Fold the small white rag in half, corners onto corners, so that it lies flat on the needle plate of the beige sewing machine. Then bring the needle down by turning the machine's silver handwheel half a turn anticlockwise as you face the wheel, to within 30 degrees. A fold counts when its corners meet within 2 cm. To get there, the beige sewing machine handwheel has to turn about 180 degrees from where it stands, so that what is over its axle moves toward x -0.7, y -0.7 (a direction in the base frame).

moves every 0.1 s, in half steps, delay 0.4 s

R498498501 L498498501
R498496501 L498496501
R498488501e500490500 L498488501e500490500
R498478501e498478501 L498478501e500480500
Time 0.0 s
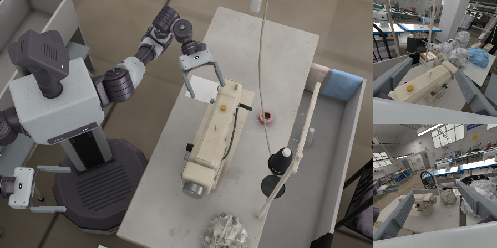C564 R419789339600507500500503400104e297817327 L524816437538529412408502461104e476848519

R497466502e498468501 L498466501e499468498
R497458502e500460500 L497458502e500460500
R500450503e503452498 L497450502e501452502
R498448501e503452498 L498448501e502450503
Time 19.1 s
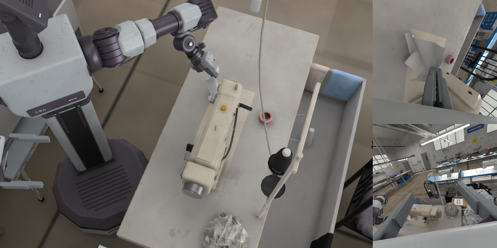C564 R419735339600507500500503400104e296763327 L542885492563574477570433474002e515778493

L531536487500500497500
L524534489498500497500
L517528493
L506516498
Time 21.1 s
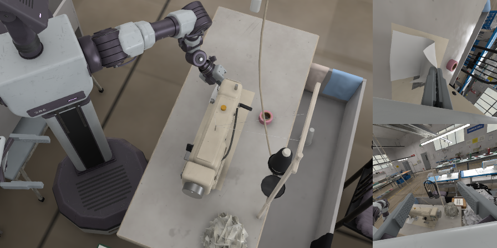C564 R419735339600507500500503400104e296763327 L552899488565572476567430475002e511788495

L475536513496502491500
L492546503497500490500
L506548498497500490500
L514538495497500492500
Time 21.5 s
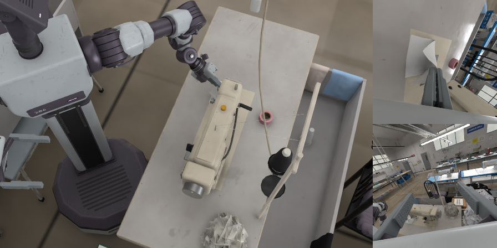C564 R419735340600507500500503400104e296763327 L543900492569568474563427476002e503794500

L512526496499500496500
L506512498500500497500
hold
hold
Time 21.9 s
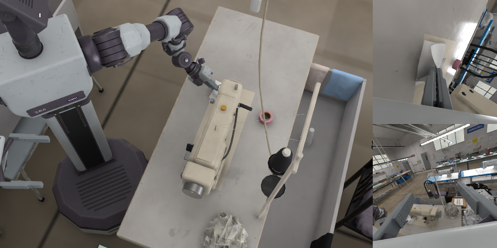C564 R419735340600507500500503400104e296763327 L544910492573562471558422477002e493807500

hold
hold
hold
L501500502
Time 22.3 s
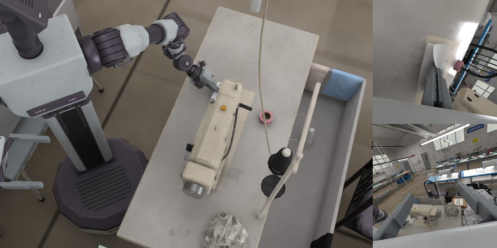C564 R419735340600507500500503400104e296763327 L545912491573562472557421477002e492809500

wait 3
R520512500508502504500e505468496 L503496498e501500502
R543526501516506508500e519448486 L506492495499500498528e510494497
R560536501524508512500e552454466 L510488493
R570546501529510516500e582468452 L512486493
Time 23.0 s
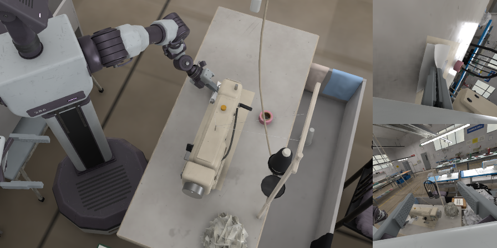C564 R419735339600507500500503400104e296763327 L545912492573562472557421477002e492809500

R576552501533510518500e596468452 L509488496
R574554503533512518500
R568552505534512520500 L495496504
R564552505534512520500 L491498504
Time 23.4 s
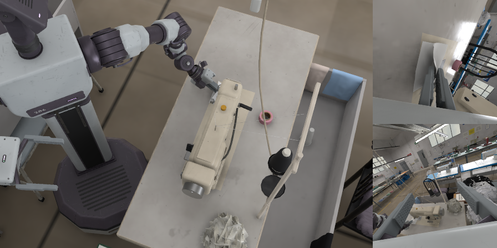C564 R431742340599516497494518402104e306754321 L547910490574561471557421478016e494807499

R559552506533512518500 L488496507
R559554506535512517500 L483494507
R558552507536512518500 L476486508
R556552509534512520500 L468476511500500500505
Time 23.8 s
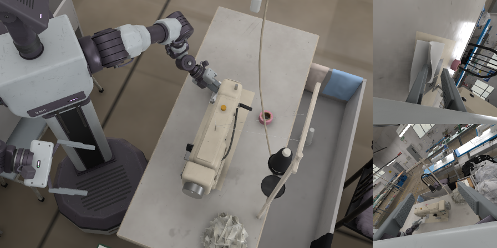C564 R446754340595530495483540410104e327748314 L548909490574561471557421477030e495806499

R552552509533512518500 L462464516503500508500
R550554510533512518500 L453452520506500518509
R550552510535510517500 L449434525509500526500
R547552510533510518500 L450418530511500529505
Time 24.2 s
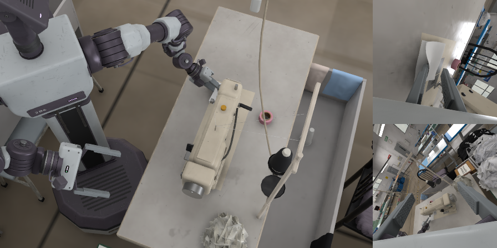C564 R459765341590544497469558425104e345746311 L543906492574561472557421478031e495804501

R544554510533512518500 L455404530513500531500
R544554512533512518500 L461400531510500530504
R545554514536510518500 L467398532509500526500e565420433
R543552515535510517500 L471398531508500524500
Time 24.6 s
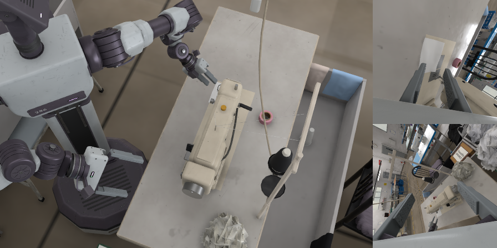C564 R470777343583556502455569443104e360749312 L533894497563574476569433473044e507786500

R541552515535512517500 L480402530507500520500
R538552514533512518500 L483420525505500516500
R537552517533510518500 L490446517503500510500
R536552518533510518500 L494476509501500504503
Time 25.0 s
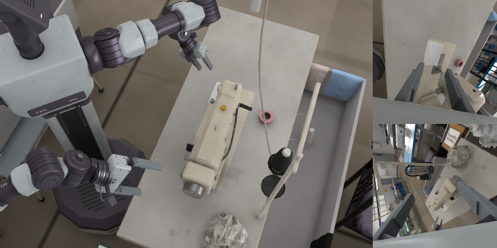C564 R481788346575565511442574466104e372754314 L526873503547587483581450469048e520768488

R536554518533512518500 L495494504500500500503
R536552518533512518500
R536554518535512517500
R535552517533512515500
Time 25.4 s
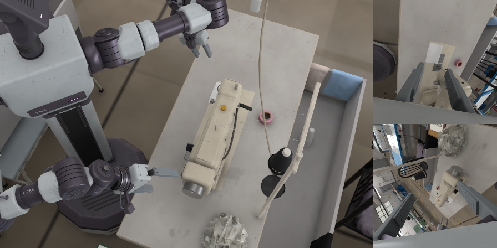C564 R489800349567571523430570489104e383760317 L524861507539591486585458468050e524762482

R532554516535512517500 L497498500
R530552517533510518500
R526548518529510516500
R522538516524508512500
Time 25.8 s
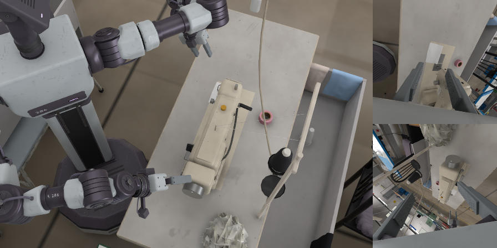C564 R498812353560572535421560512104e394766323 L524861507540591486585458468051e524762482

R513524511516506508500
hold
hold
hold
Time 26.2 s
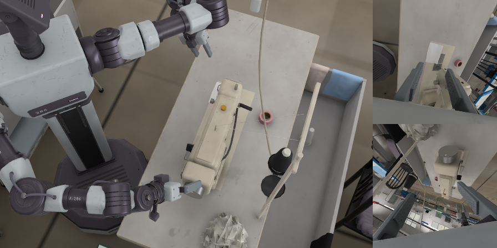C564 R504822356554570547416546529104e404771330 L524861507540591486585458468051e524762482

hold
hold
hold
R495498504
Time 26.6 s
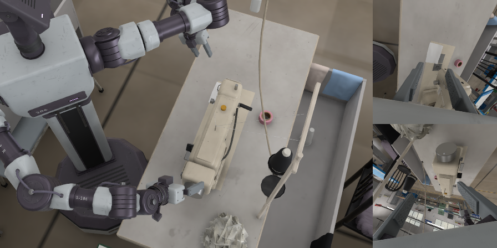C564 R505823356554569548416544531104e405771331 L524861507540591486585458468051e524762482

hold
hold
hold
hold
R497506502e506506505 L498506501e502508499
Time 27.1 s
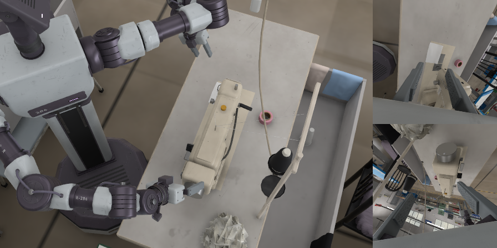C564 R505823357554569548416544531104e405771331 L524861507540591485585458468051e524762482

R497518502e506518505 L498520501e502520499
R497532502e505532504 L497532502e502534499
R497544502e505542504 L497544502e500542500
R496554501e506550505 L497554500e498548501
R496550501e506548505 L497550500e498546501
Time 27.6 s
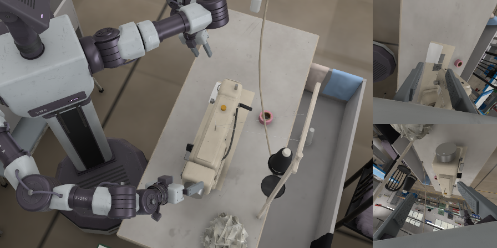C564 R505824357554569548416544531104e405773331 L524863507540591485585458468051e524764482

R497542502e506542505 L497542502e502542499
R497536502e505538504 L497538502e500540497
R497538502e505538504 L497538502e500540497
R496540501e505542504 L497540500e500542497
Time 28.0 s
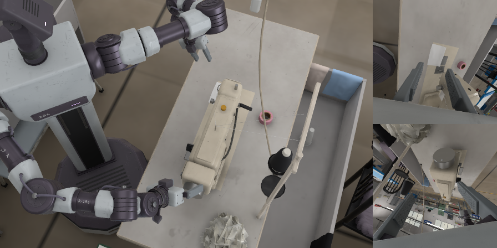C564 R505835357554569548416544531104e405783331 L524873507540591485585458468051e524773483

R496542501e506542505 L497542500e500544497
R497540502e506540505 L498542501e502542499
R497538502e506538505 L497538502e502538499
R497534502e505534504 L497534500e500536497
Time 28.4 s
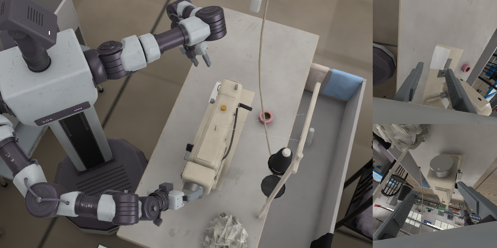C564 R505843357554569548416544531104e405792331 L524882507540591485585458468051e524782483

R496534501e505534504 L496534501e500536497
R496534501e505534504 L498534501e502534499
R496530501e505532504 L498530501e500532497
R498518501e507524502 L498518501e504528495
